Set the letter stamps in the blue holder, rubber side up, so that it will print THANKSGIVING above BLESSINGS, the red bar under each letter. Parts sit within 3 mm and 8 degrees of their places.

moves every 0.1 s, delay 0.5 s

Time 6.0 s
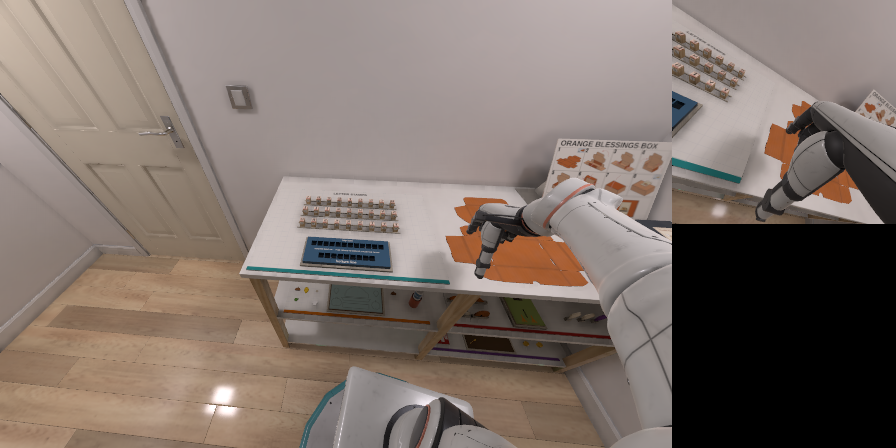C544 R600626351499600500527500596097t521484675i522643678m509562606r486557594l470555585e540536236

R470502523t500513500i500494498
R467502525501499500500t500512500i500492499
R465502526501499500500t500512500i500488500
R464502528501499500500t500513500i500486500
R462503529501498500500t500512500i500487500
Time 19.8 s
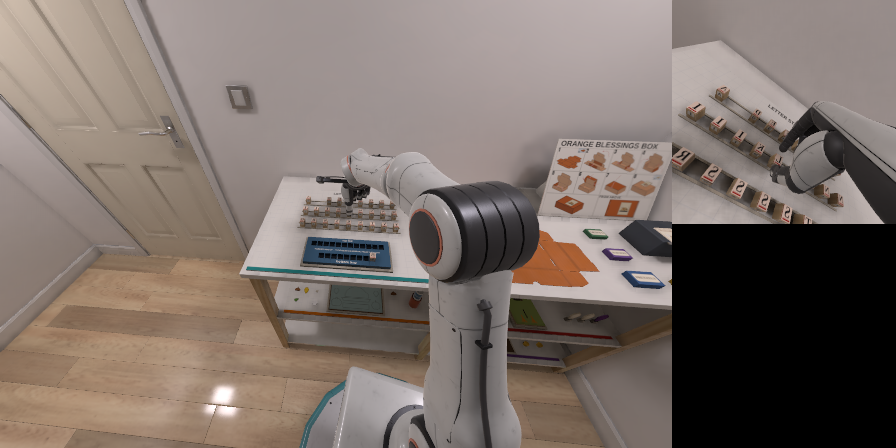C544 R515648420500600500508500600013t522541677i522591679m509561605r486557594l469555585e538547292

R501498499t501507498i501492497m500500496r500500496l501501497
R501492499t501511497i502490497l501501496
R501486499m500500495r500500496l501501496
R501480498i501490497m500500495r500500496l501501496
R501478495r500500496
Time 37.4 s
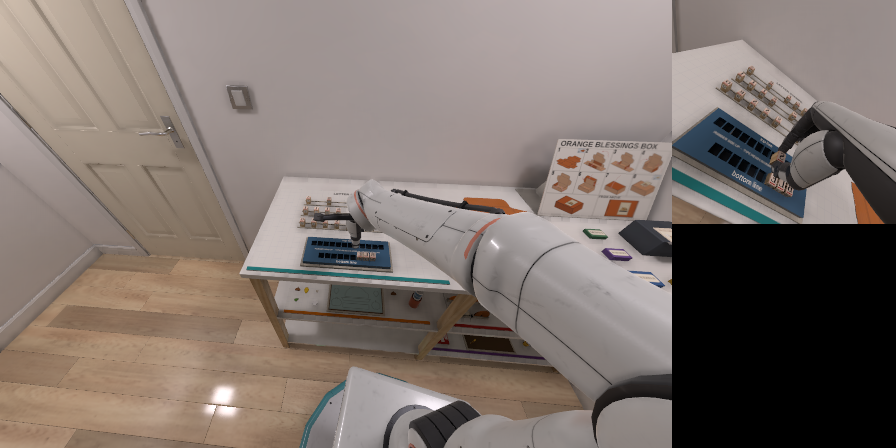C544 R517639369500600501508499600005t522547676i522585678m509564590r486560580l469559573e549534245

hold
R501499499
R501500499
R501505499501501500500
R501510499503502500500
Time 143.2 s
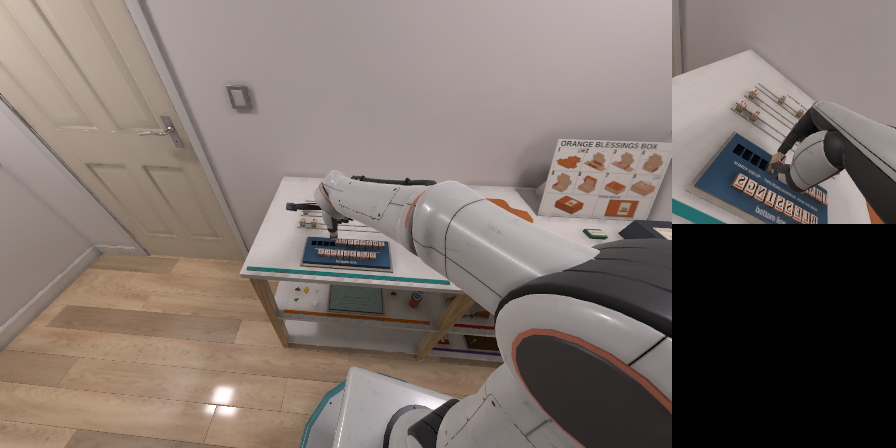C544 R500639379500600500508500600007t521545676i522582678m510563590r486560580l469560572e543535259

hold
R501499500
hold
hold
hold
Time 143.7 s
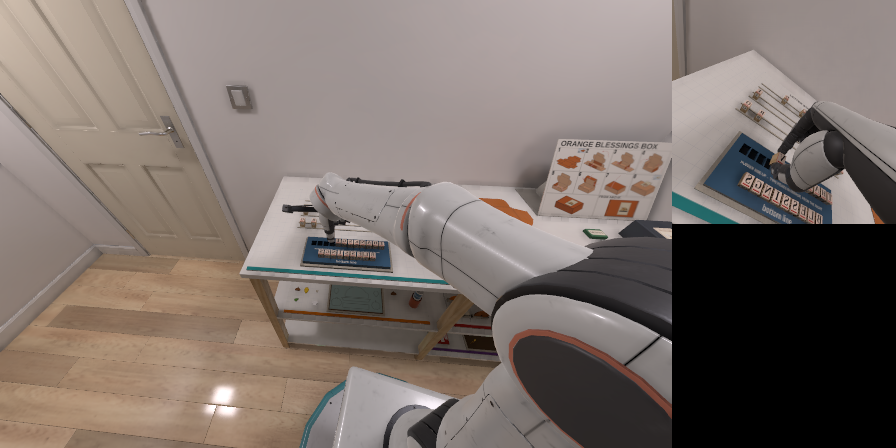C544 R498640378500600500508500600007t521545676i522582678m510563590r486560580l469560572e542535259

R501504502497501499500
R501510503494502499500
R501513502
R501510500498500500500
R501507499
R501506499
R501508499
R501509499501500500500
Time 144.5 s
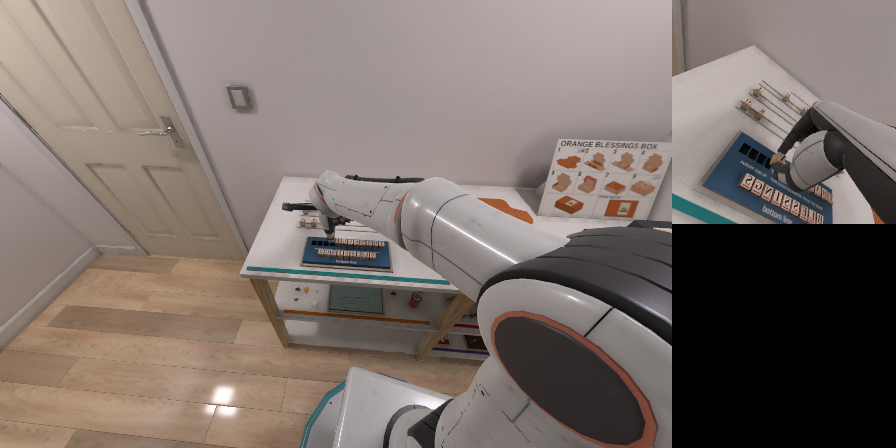C544 R498642379501600495509504599007t521545676i522582678m510563590r486560580l469560572e541536262

R500506499
hold
hold
hold
Rt501505499i501496499
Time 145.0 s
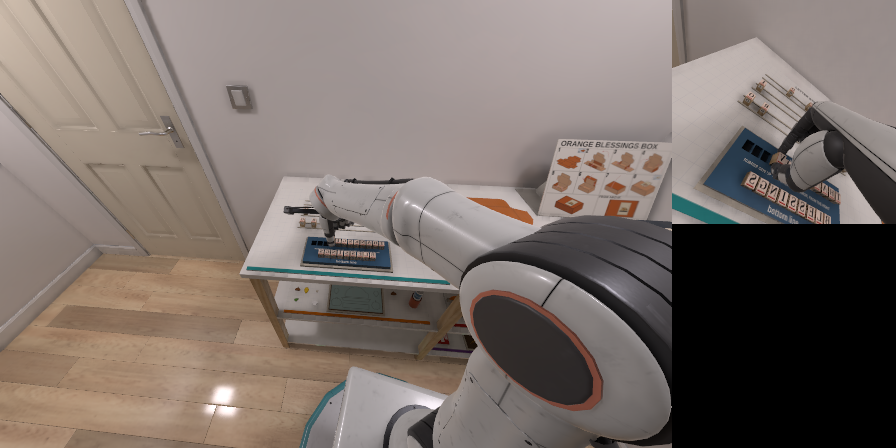C544 R499647379501600494509506599007t522545676i522582678m510563590r486560580l469560572e540537265

R501498500t500499500i500499500
Ri500501500
Rt500498500i500502500
Rt500498500
R501497499t500501500i500499500
R501491499t500496500i499507500m500500503r500499502l500499502
R500484500t500491500i499513500m500500506r500499505l501497504
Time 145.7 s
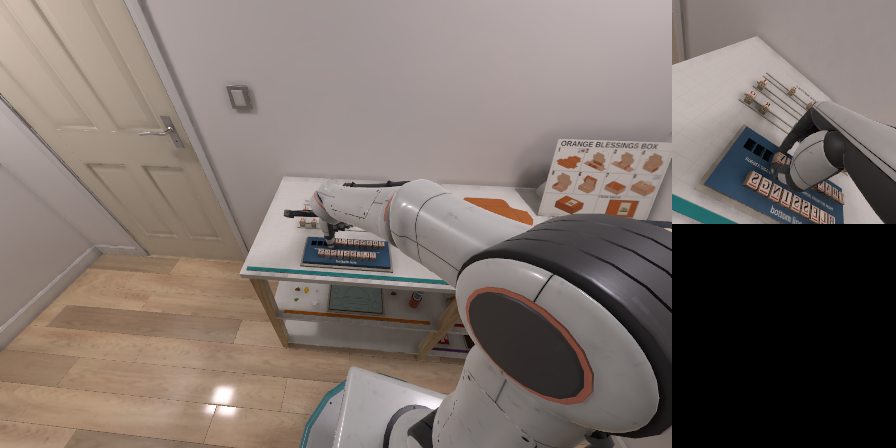C544 R498649379501600494509506599008t522544676i523583678m510563590r486560580l469560572e539537266

R496482506t500493500i499512500m499499505r500499505l501497508
R492485514t500497500m499499510r500498509l500499505
R486492524501500500500l500499503
R481497531m500500507r500499506l501500502
R479499533l501500502
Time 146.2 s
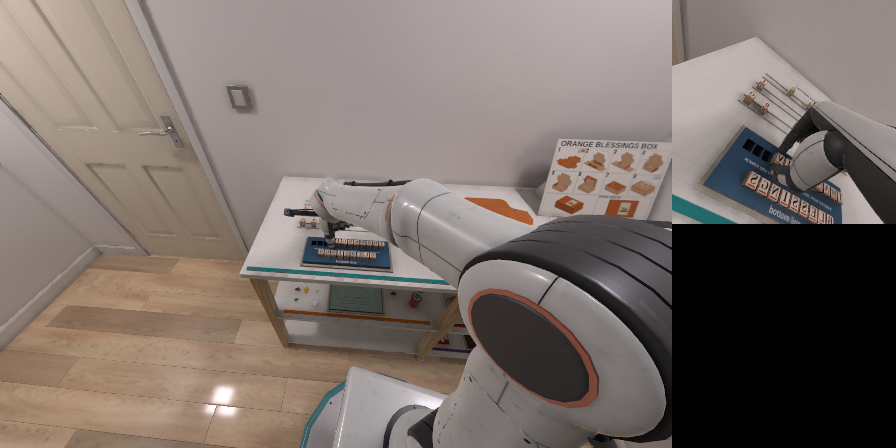C544 R499647379501600494510506599011t521542676i523585678m510563590r486560580l469559573e540537265

R479499534502499501500m500500503r500500502l501500502
R480499533503499501500l500500502
R479499534r500500501l501500502
R479499535l501500502
R480499534503500501500
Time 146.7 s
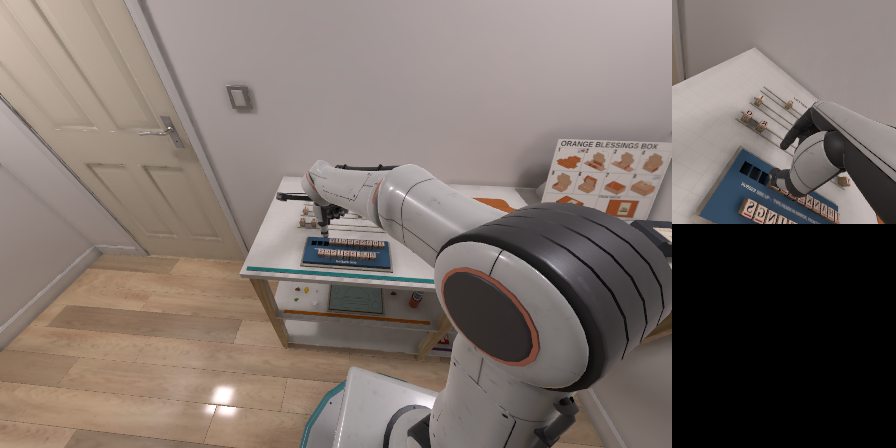C544 R492641389501600495510505599023t521535676i522598678m509561602r486557591l469556580e536539272

R479499534l500499501
R480499532
R485502525503500500500
R490503517
R495502507
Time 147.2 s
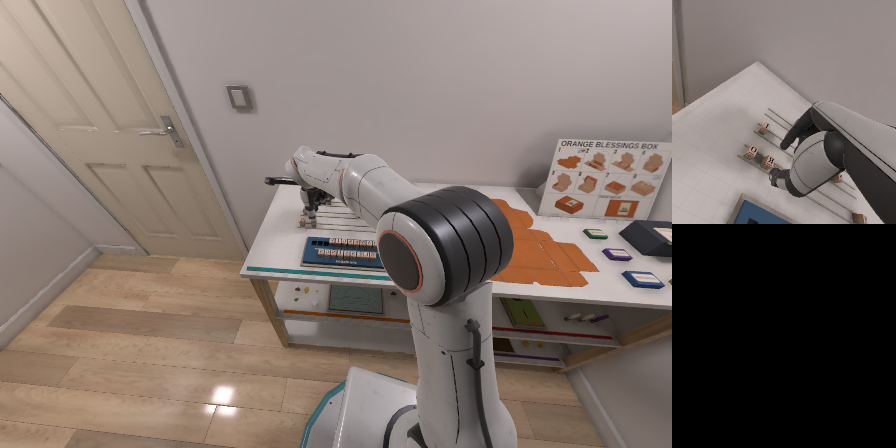C544 R481641408501600496508504600023t521535676i522598678m509561605r486557594l470556584e528547288

hold
R501498499
R501498499501500501500
hold
hold
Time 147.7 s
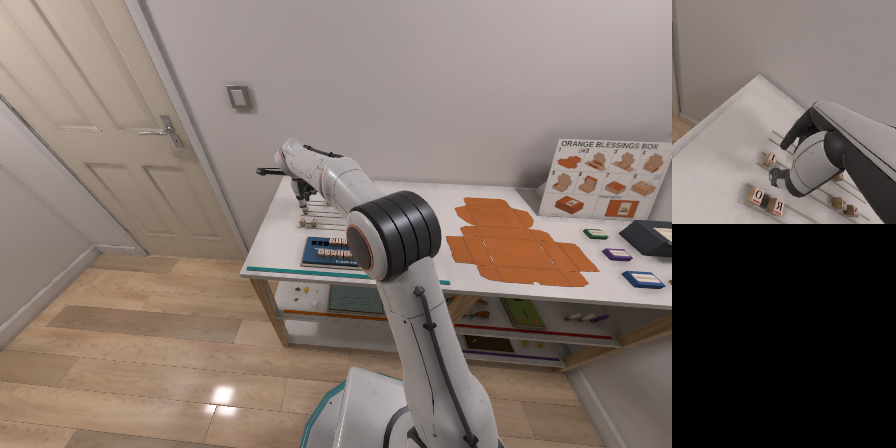C544 R471642423501600499508501600023t521535676i522598678m509561605r486557594l469555585e520558300

hold
hold
hold
hold
R500498498
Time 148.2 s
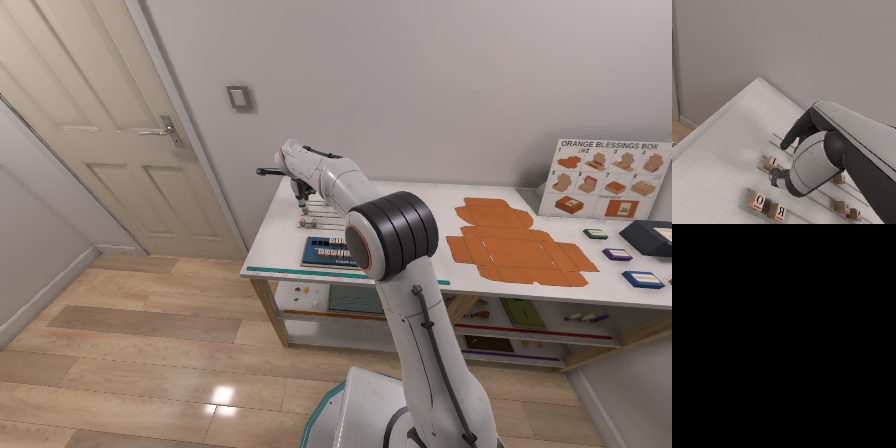C544 R471643424500600500508500600023t521535676i522598678m509561605r486557594l469555585e520558300

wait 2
R501499499
R501503499t500505500i500495500
R501509499
R501514499i500495500
R501514499t500504500i500495500
R501511499i500495500
R501506499t500504500i500494500
R501503499t500504500i500494500
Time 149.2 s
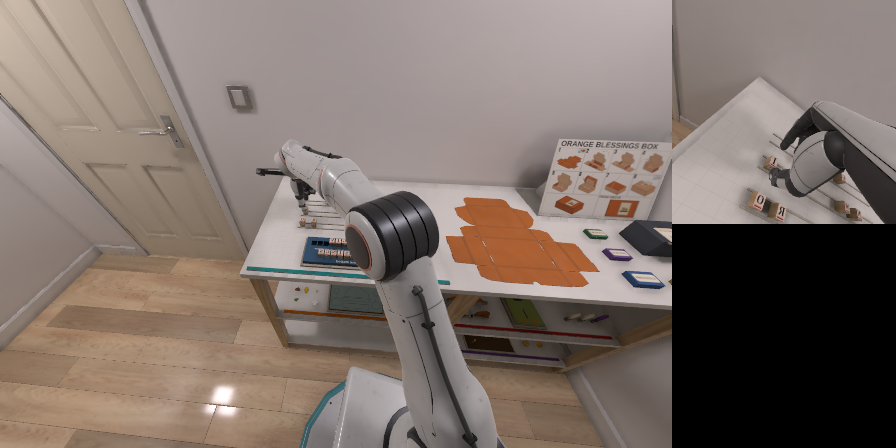C544 R471643424500600500508500600023t521535676i522598678m509561605r486557594l469555585e520558300

Rt500504500i500494500
Rt500504500i501494500
Rt500501500i500497499
R500495499t500505499i501494498m500500498r500501498l501501498
R500489499t500509497i501491496m500499495r500500496l501501496
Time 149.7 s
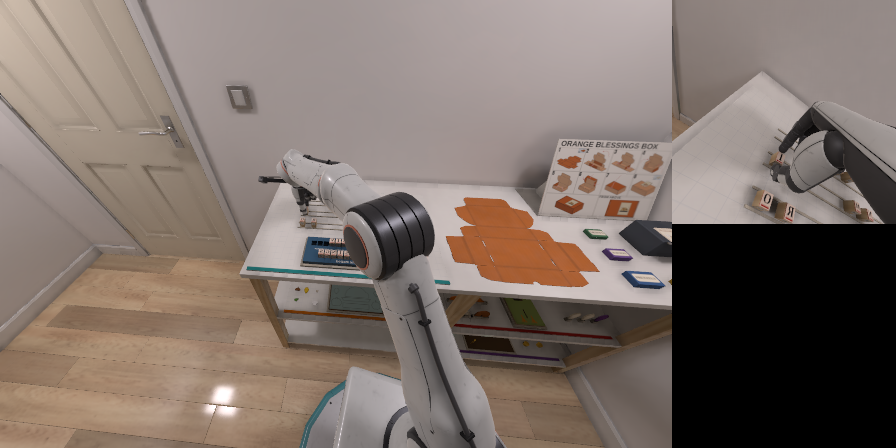C544 R471650424500600500508500600011t521543676i522589678m509561605r486557594l469555585e520559302

R501483498t501510497r500500496
R502479497t501511497i501490497m500500495r500500496l501501496
R504479491m500500495r500500496l501501497
R509481482r500501496l501501497
R514486473m500500496r500501496l500501497
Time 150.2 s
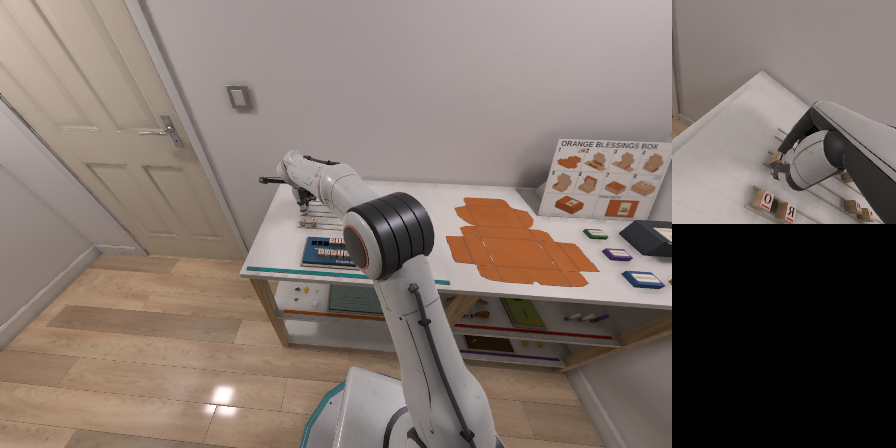C544 R471650424500600500508500600006t521545677i522584678m509562605r486557593l470555584e520559302

R517492467m500500496r500501496l500501497
R518497463
R519498461m500500496r499501496l500501497
R519499462
R518499462m500501497r500502497l500501498
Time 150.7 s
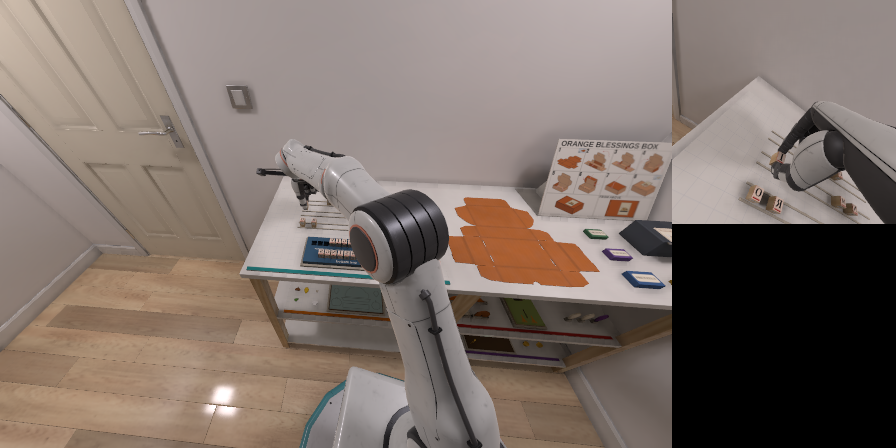C544 R473640420500600500508500600005t521546676i522583678m509561597r486557587l470557578e522554297

R519499462
R519499463m500502498r500502499
R517500467
R514499472
R511500478
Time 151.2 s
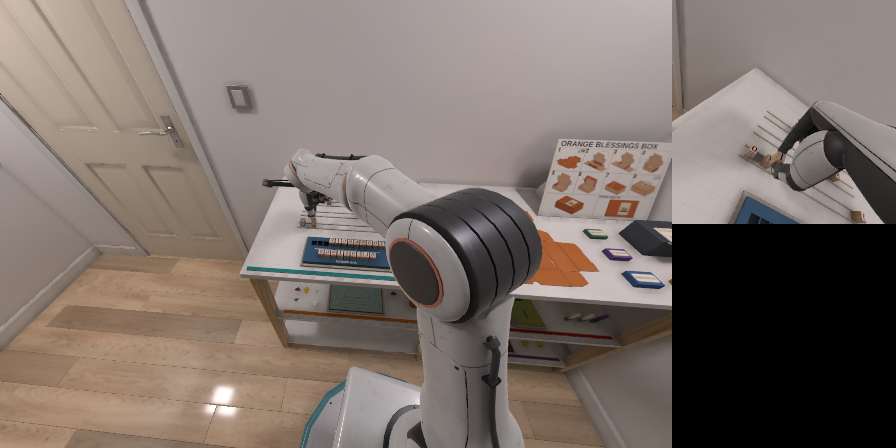C544 R482639401500600501508499600005t521546676i522583678m509562591r486558581l469559573e531543280

R508502484
R505503490
hold
hold
hold
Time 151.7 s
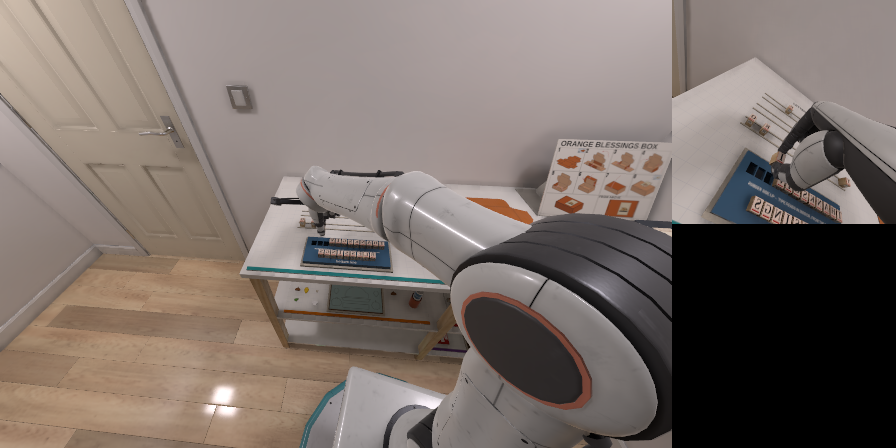C544 R491639383500600501509499600006t521546676i522583678m510564589r486561580l469560572e539537264

hold
R501505500499501500500
R501511501498503499500
R501513501
R501510499
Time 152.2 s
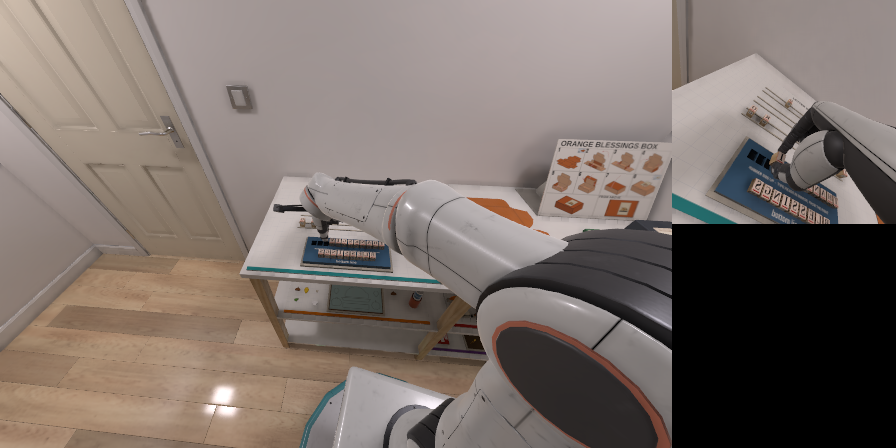C544 R493640378500600500508500600006t521546676i522583678m510564589r486561580l469560572e541536261

R502508499
R501507499
R500508499
R500508499
R501505499t502511497
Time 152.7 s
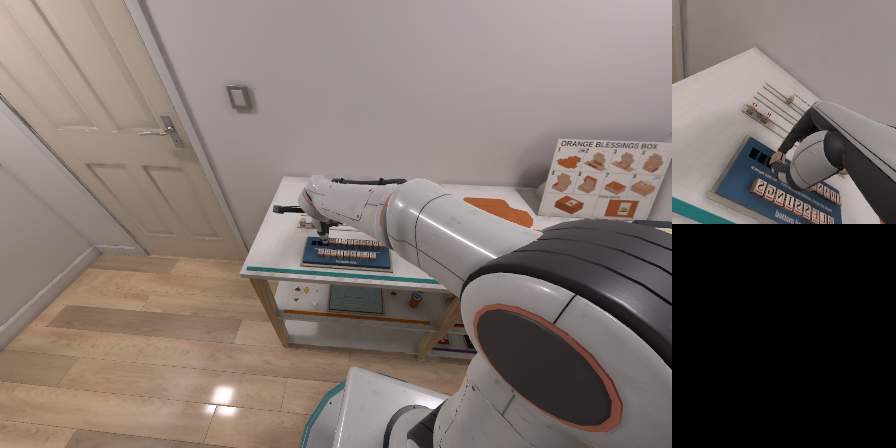C544 R493643379501600498511502599006t521546676i522583678m510564589r486561580l469560572e539536264

hold
hold
R501499500
hold
hold
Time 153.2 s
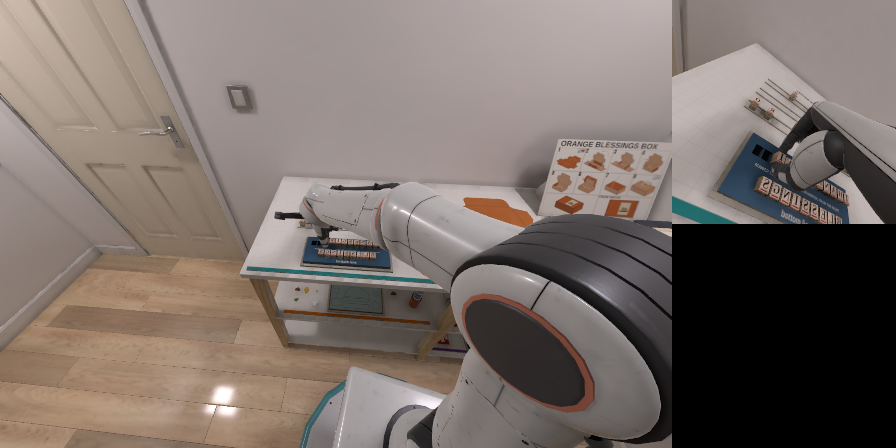C544 R493648379501600498511502599006t521546676i522583678m510564589r486561580l469560572e538537265

hold
R501500500
hold
hold
hold
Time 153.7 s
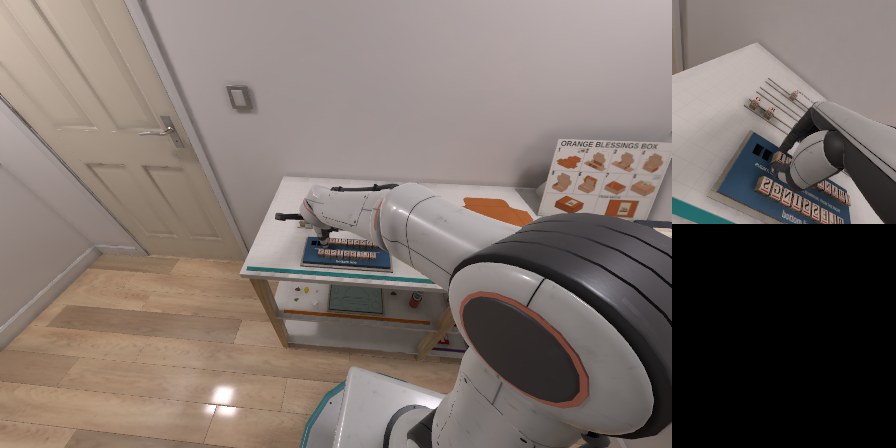C544 R494649379501600498511502599006t522546676i522583678m510564589r486561580l469560572e538537266

R500499500t501505499i501495499
R500498500t500501500i500499500
Rt500499500i500501500
Rt500499500i500501500
R501499499t500498500i499502500
R501497499t500501500i500499500
R501491499t500496500i499505500m500500501r500500501l500500501
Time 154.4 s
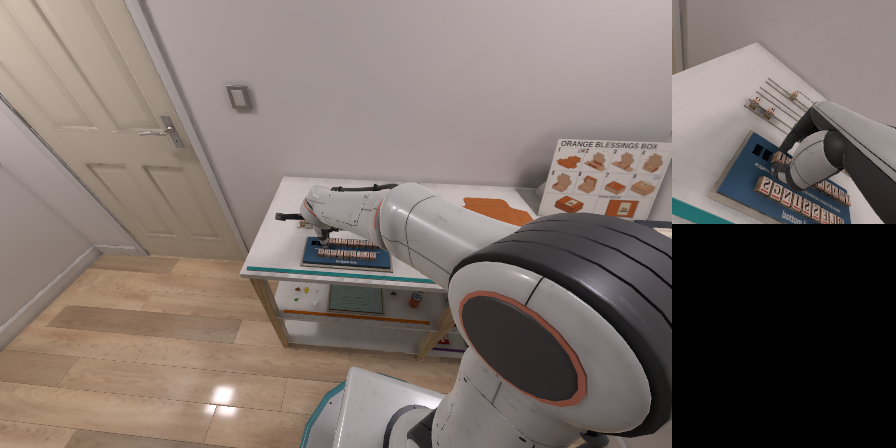C544 R494649379501600498511501599007t522546676i522583678m510564589r486561580l469560572e538537266

R502484500t500490500i499512500m500500503r500497504l500500504
R507482505t500491500m499498510r500497508l501497507
R513484510t500496500m499499506r500499506l500498504
R522490518m499499509r500499503l501497506
R529496524500499501500m500500508r500500503l501498504
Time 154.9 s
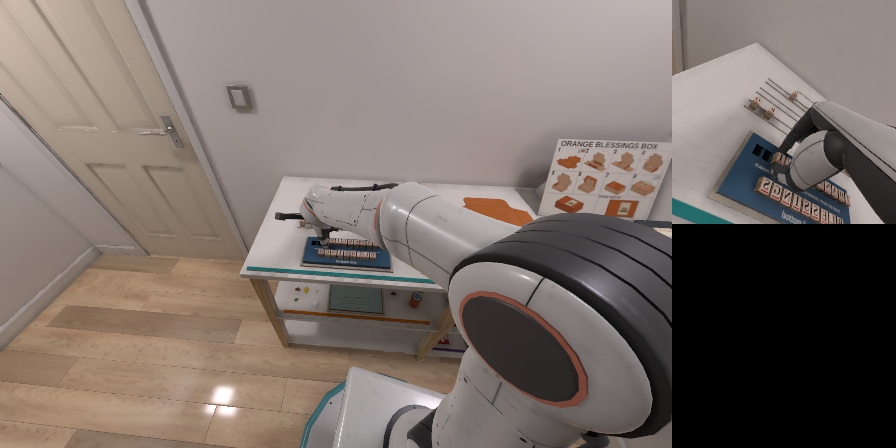C544 R494648379501600498511502599010t521543677i522585679m510564589r486561580l469560572e538537266

R535500529i500500499l501498504
R538499532501499500500r500500503l501500503
R540499534m500500502r500500503
R540499534r500500503
R540499533r500500503
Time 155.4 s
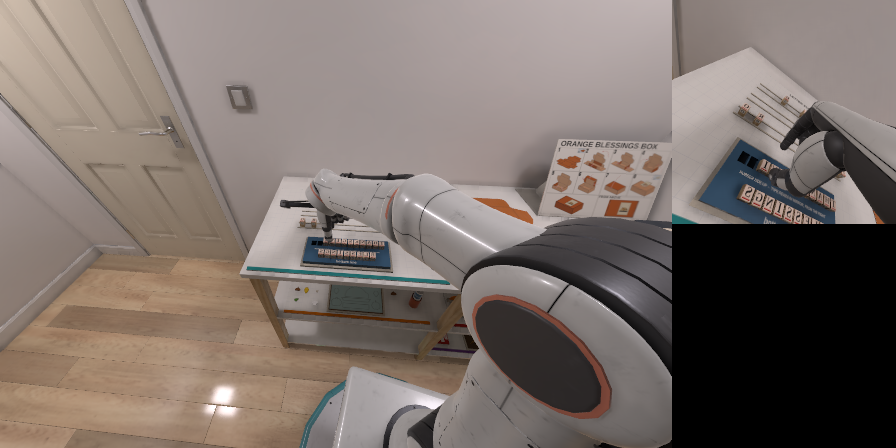C544 R499641384501600499511501599024t521535677i521598679m509562598r486558587l469557579e540537265

R539499532502499500500
R536499530
R532500526
R524502519
R517503513502499500500
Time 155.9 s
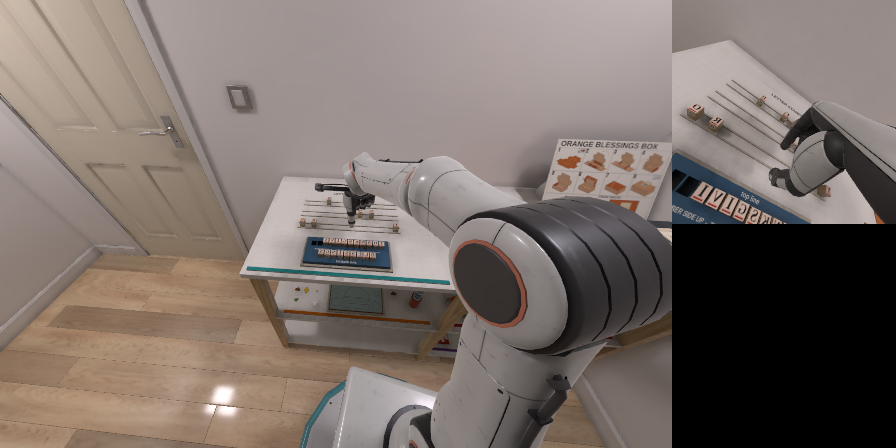C544 R516641399500600498509502600023t521535677i521598678m509562605r486557592l470555584e542539275

R508502506
hold
hold
hold
hold
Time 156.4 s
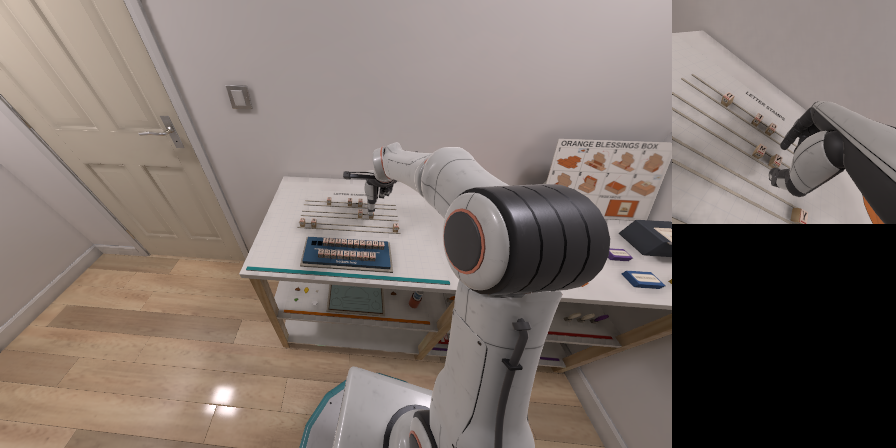C544 R535641416500600499508501600023t521535677i521598678m509562605r486557594l470556585e545544286

hold
hold
R500499498
hold
hold
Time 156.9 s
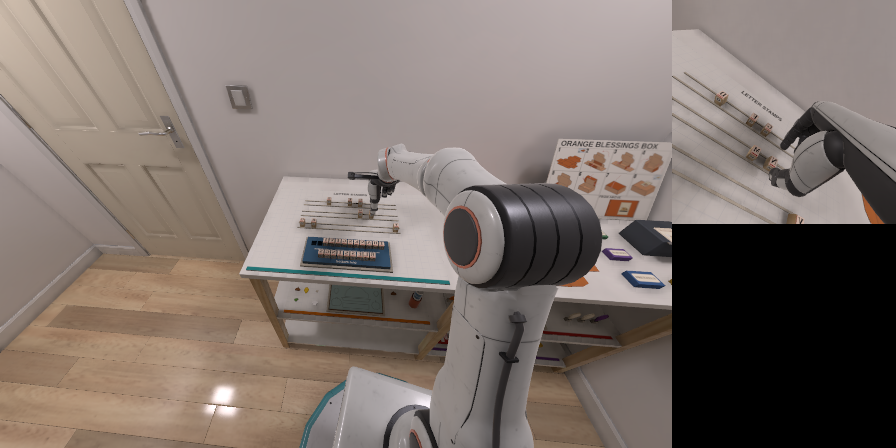C544 R538643419500600500507500600023t521535677i521598678m509562605r486557594l470556585e546544288

hold
R501506499500501500500t500506500i500496500
R501513499
R500516499t500505500i500496500
R500512499t500505500i500496500
R501508499t500504500i500496500
R501505499t500504500i500496500
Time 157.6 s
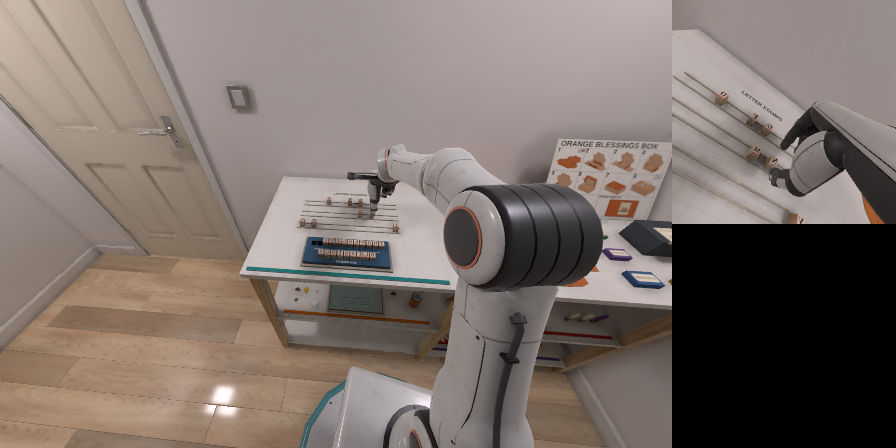C544 R537643418500600501507499600023t521535677i521598678m509562605r486557594l470556585e546544287

R501502499t500505500i500496500
Ri500496500
Rt500505500i500495500
R501498499t499502500i500495500
R501492499t500503499i500498499r499500499
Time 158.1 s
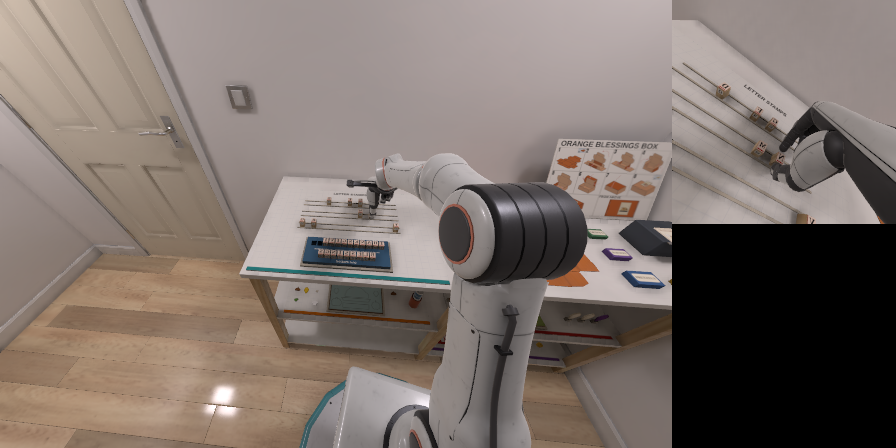C544 R538650419500600500508500600011t522544677i522592678m509562605r486557594l470556585e546545290

R500486498t501507498i501495498m500500497r499500497l500500497
R500480498t501511496i501491497m500499495r500500496l501500496
R498479497t501510497m500500495r500500496
R490480491t501510497i501490497m500500495r500500496l501501496
R480484484m500500495r500500496
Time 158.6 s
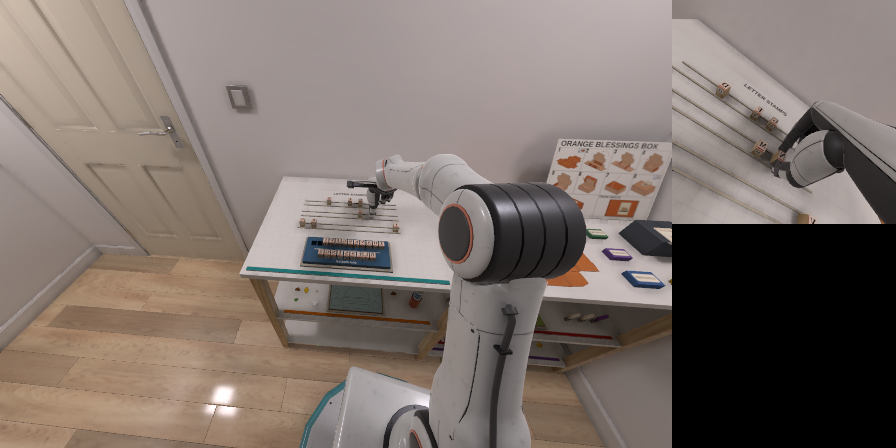C544 R538650418500600500508500600005t521548677i522587679m509562605r486557594l470556585e546546290

R472489477m500500496r500501496l501501497
R467495472m500500496r500501496l500501497
R464498470m500500496r500501496l500501497
R464499471
R464499471m500500496r499501497l500501497
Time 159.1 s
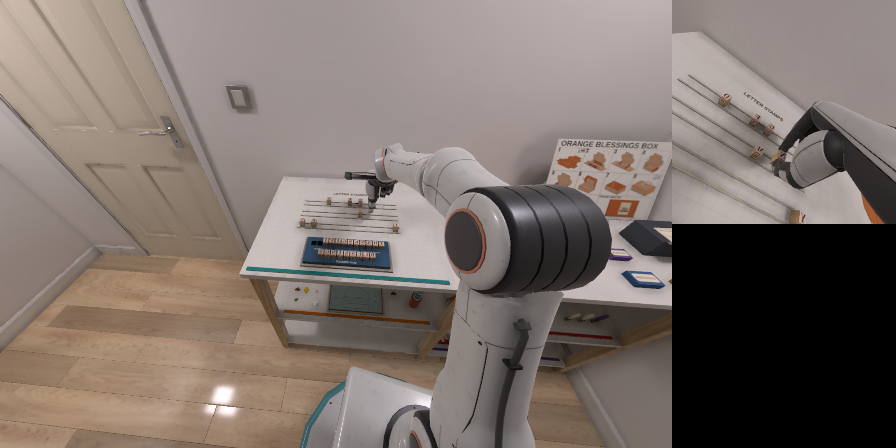C544 R534641416500600501508499600004t522549676i522587678m509562599r486557588l470556579e545543286

R465499471
R465499471m500501497r500502498l500501498
R465499471
R466499472m500502499r500502499
R469499474
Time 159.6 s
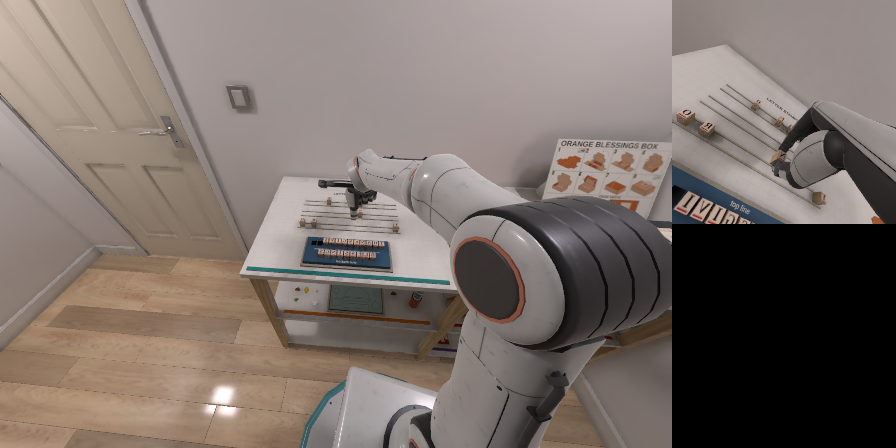C544 R516639401500600501508499600004t522549676i522587678m509562593r486558583l470558575e542539274

R474499478
R480500483
R485502488
R489503490
R495502494
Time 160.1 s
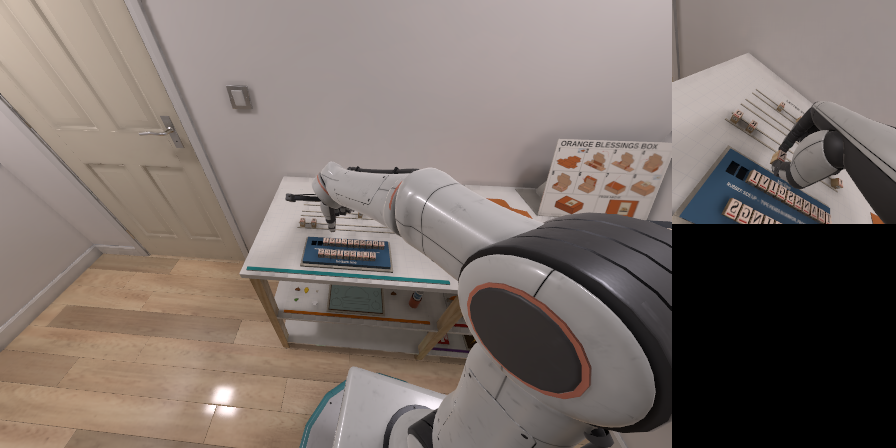C544 R497639386500600501508499600005t522549676i522587678m510564589r486560580l469559572e540537266

hold
R501499500
hold
hold
hold
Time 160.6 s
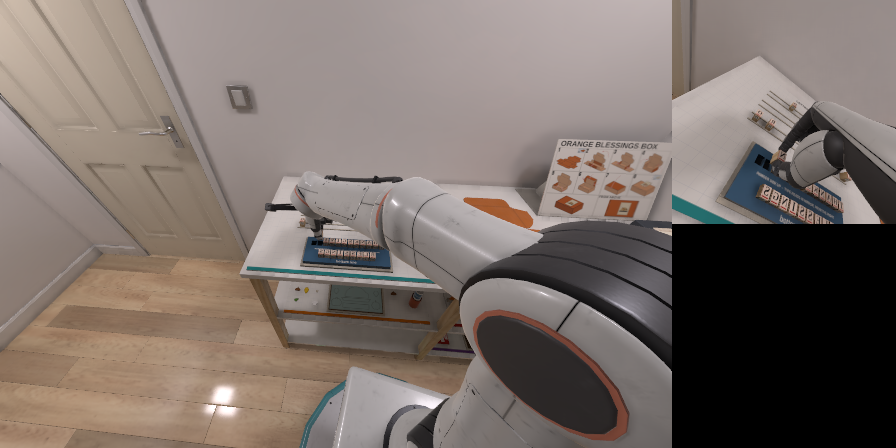C544 R488640379500600500508500600005t522549676i522587678m510564589r486560580l469559572e539536263

R501506497504501499500
R500512495508501499500
R499513496
R499510498
R501508499
R501507499
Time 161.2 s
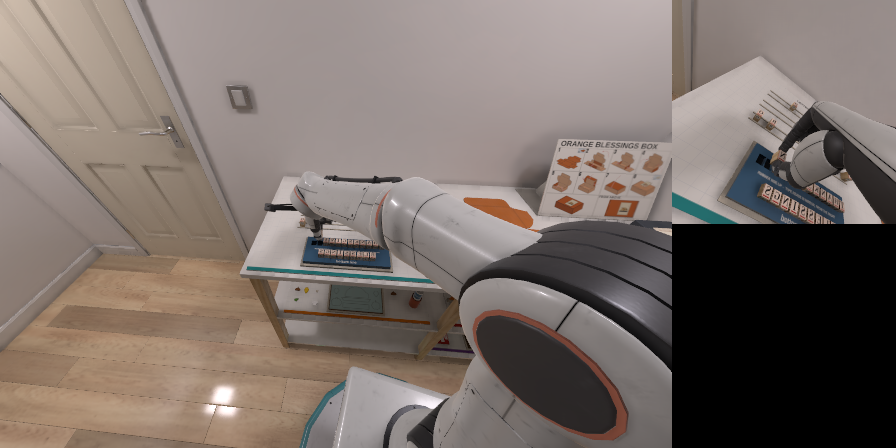C544 R488640379500600500508500600005t522549676i522587678m510564589r486560580l469559572e539536263

R501508499
R501508499
R501505499501500500500
hold
hold
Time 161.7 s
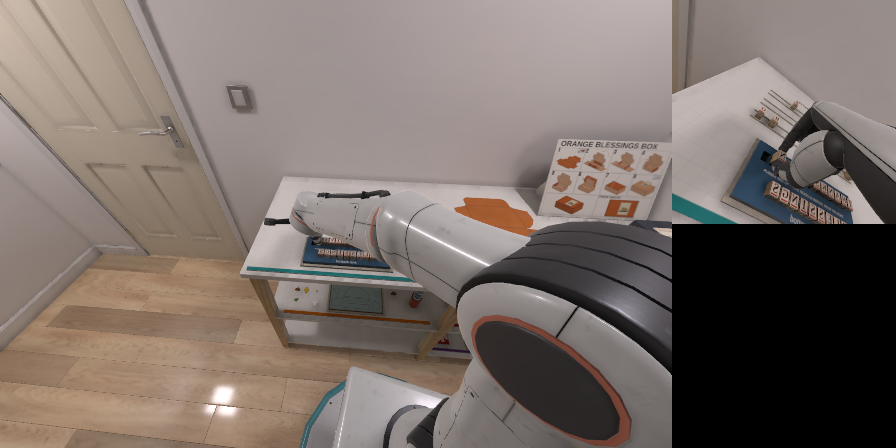C544 R488646378501600507509493599005t522549676i522587678m510564589r486560580l469559572e538536263

hold
Rt501505499i501495499
R501499500t501500500i500499500
Rt500499500i500501500
Rt500498500i500501500
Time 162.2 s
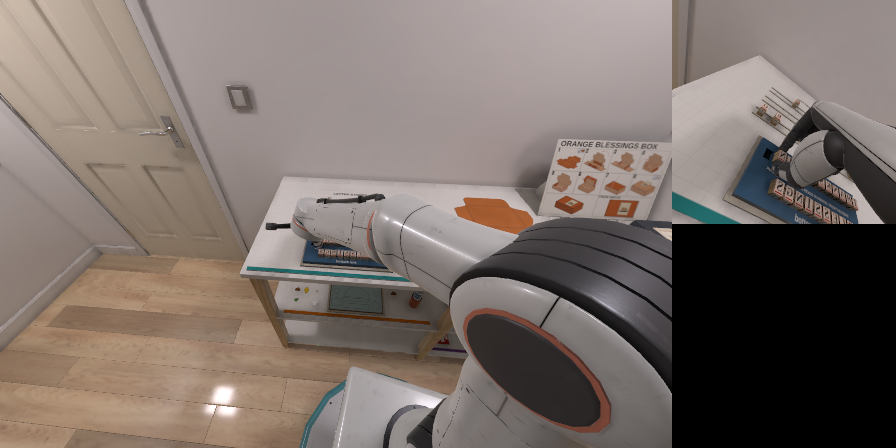C544 R488649378501600508509492599005t522549676i522587678m510564589r486560580l469559572e538537264

Rt500498500i500502500
R500497499t500501500i500499500
R500491499t500493500i500504500m500499502r500499501l500499501
R501484501t500488500i500509500m500497505r500499502l501498505
R506481506499500500500m500496508r500498509l500498504
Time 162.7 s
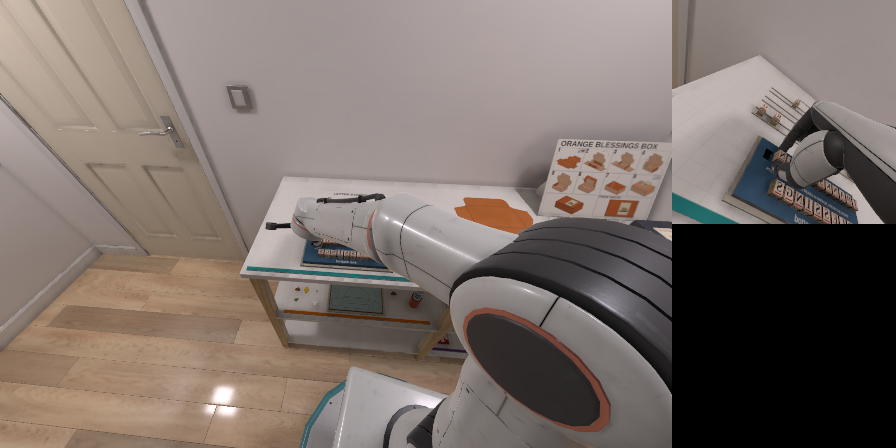C544 R488649378501600508509492599007t522548676i522588678m510564589r486560580l469559572e538537264

R511483513i499504500m499499509r499500507l501498508
R517490523499500500500m499500509r500499504
R522496531499500500500m500499505r500500503l501499505
R527500538499500500500m500500503r500500503
R530499541499500500500m500501502r500500503l500500502
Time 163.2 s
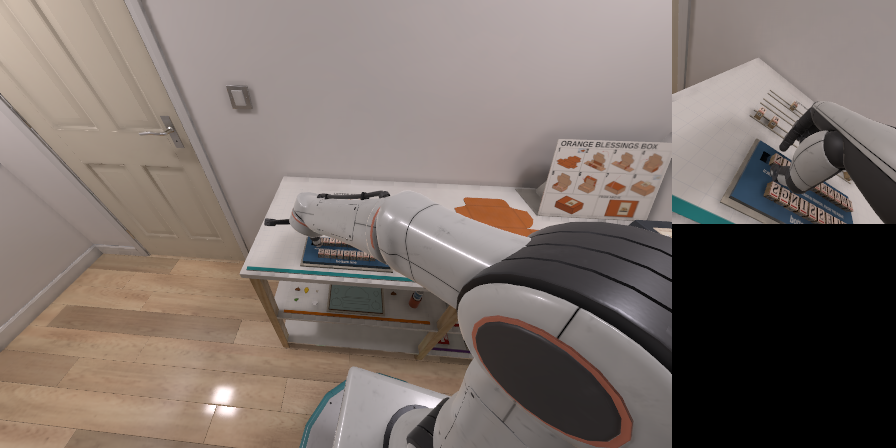C544 R488644379501600508509492599018t522539676i522596678m510562593r486559582l469557575e538536263

R531499542r500500503l500500502
R531499542500500501500m500501502r500499502
R531499543500500500500r500499502
R531499543500500500500
R530499542500500500500
